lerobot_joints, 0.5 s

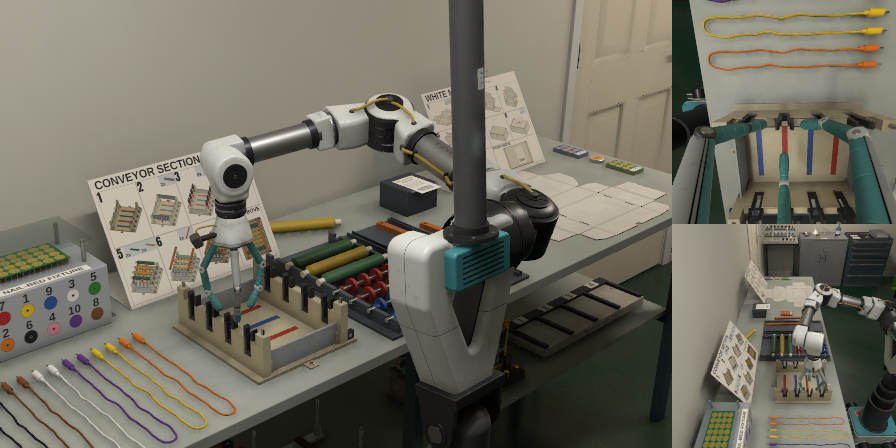R joints 111 9 -102 84 -74 83 -76, 499 112 110, 0 -1 -100, 85 -52 0, 58, tips 0 -36 200, 30 17 200, -30 18 200. Torso joints 277. Base. Camera -913 1143 1033, 68 -62 -39, -68 -74 1
{"j1.pos": 111.2, "j2.pos": 9.2, "j3.pos": -102.1, "j4.pos": 84.3, "j5.pos": -73.8, "j6.pos": 82.8, "j7.pos": -76.0, "grip.pos": 33, "thumb_x.pos": 0.0, "thumb_y.pos": -36.0, "thumb_z.pos": 200.0, "index_x.pos": 30.4, "index_y.pos": 17.4, "index_z.pos": 199.6, "middle_x.pos": -30.5, "middle_y.pos": 17.7, "middle_z.pos": 199.9, "t1.pos": 276.8, "forward.pos": 0.0, "left.pos": 0.0, "turn_left.pos": 0.0}

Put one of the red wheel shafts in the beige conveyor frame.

{"j1.pos": 116.9, "j2.pos": 27.5, "j3.pos": -104.6, "j4.pos": 99.9, "j5.pos": -72.4, "j6.pos": 82.7, "j7.pos": -53.3, "grip.pos": 62, "thumb_x.pos": 0.0, "thumb_y.pos": -60.2, "thumb_z.pos": 199.5, "index_x.pos": 52.4, "index_y.pos": 29.7, "index_z.pos": 199.7, "middle_x.pos": -52.7, "middle_y.pos": 29.8, "middle_z.pos": 199.6, "t1.pos": 276.0, "forward.pos": 0.0, "left.pos": -0.2, "turn_left.pos": 0.0}
